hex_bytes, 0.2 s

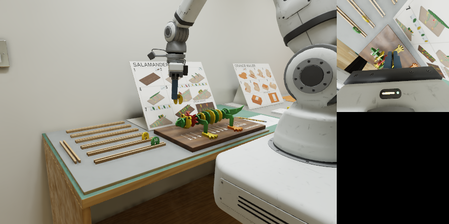R 25 138 816, 0 100 0, -3 0 100, 4. Base. Camera 293, 1 24 97, 100 -2 0

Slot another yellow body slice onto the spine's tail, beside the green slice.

64A8AD80180180A9CDFFF800800800
